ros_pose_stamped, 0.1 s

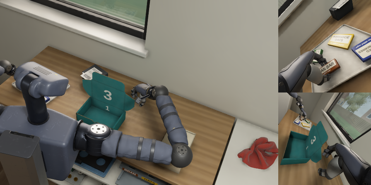R 449 -321 1007, 15 14 -98, 72 67 21, 45, tips 15 17 124, 24 77 125, 6 77 125, -10 40 66, -21 39 59. L 597 375 800, 0 0 -100, -91 42 0, 30, tips 15 -24 125, 24 -68 125, 6 -68 125, -10 -40 60, -21 -40 54. Base. Camera -668 -455 2160, 71 8 -70, 20 -98 8
right_pose: {position: {x: 0.4493, y: -0.3213, z: 1.0071}, orientation: {x: 0.398, y: 0.912, z: 0.096, w: 0.042}}
right_gripper: {position: 0.0449}
right_thumb: {thumb_x: 0.0145, thumb_y: 0.0169, thumb_z: 0.1243}
right_index: {index_x: 0.0235, index_y: 0.0769, index_z: 0.1254}
right_middle: {middle_x: 0.0063, middle_y: 0.0768, middle_z: 0.1252}
right_ring: {ring_x: -0.0100, ring_y: 0.0405, ring_z: 0.0662}
right_little: {little_x: -0.0214, little_y: 0.0393, little_z: 0.0595}
left_pose: {position: {x: 0.5967, y: 0.3746, z: 0.8003}, orientation: {x: -0.539, y: 0.842, z: 0.002, w: 0.000}}
left_gripper: {position: 0.0296}
left_thumb: {thumb_x: 0.0149, thumb_y: -0.0235, thumb_z: 0.1245}
left_index: {index_x: 0.0236, index_y: -0.0679, index_z: 0.1253}
left_middle: {middle_x: 0.0064, middle_y: -0.0683, middle_z: 0.1249}
left_ring: {ring_x: -0.0097, ring_y: -0.0396, ring_z: 0.0598}
left_little: {little_x: -0.0211, little_y: -0.0398, little_z: 0.0541}
base: {forward: 0.0000, left: 0.0000, turn_left: 0.000}

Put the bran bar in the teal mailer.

right_pose: {position: {x: 0.4492, y: -0.3213, z: 1.0071}, orientation: {x: 0.398, y: 0.912, z: 0.096, w: 0.042}}
right_gripper: {position: 0.0452}
right_thumb: {thumb_x: 0.0147, thumb_y: 0.0167, thumb_z: 0.1243}
right_middle: {middle_x: 0.0063, middle_y: 0.0772, middle_z: 0.1252}
right_ring: {ring_x: -0.0103, ring_y: 0.0405, ring_z: 0.0666}
right_little: {little_x: -0.0205, little_y: 0.0393, little_z: 0.0596}
left_pose: {position: {x: 0.5968, y: 0.3746, z: 0.8076}, orientation: {x: -0.539, y: 0.843, z: 0.002, w: 0.000}}
left_gripper: {position: 0.0146}
left_thumb: {thumb_x: 0.0158, thumb_y: -0.0345, thumb_z: 0.1223}
left_index: {index_x: 0.0227, index_y: -0.0614, index_z: 0.1236}
left_middle: {middle_x: 0.0062, middle_y: -0.0636, middle_z: 0.1241}
left_ring: {ring_x: -0.0097, ring_y: -0.0406, ring_z: 0.0573}
left_little: {little_x: -0.0211, little_y: -0.0408, little_z: 0.0524}
base: {forward: -0.0001, left: 0.0000, turn_left: 0.000}
